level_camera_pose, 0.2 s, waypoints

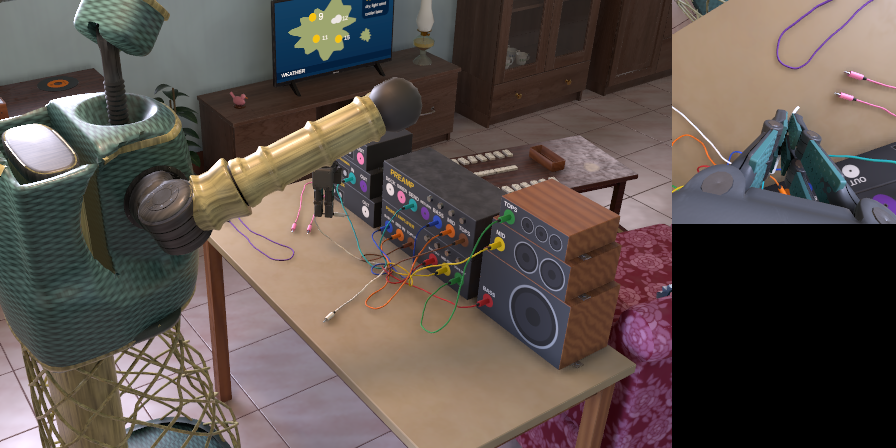R -22 1200 2057, -1 100 -1, 14 1 99, 5. Base. Camera 1350, 1 52 86, 100 -1 0
R495800764499600499514501599005 B500500500

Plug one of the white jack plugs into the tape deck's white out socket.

R498805778500600499484500599000
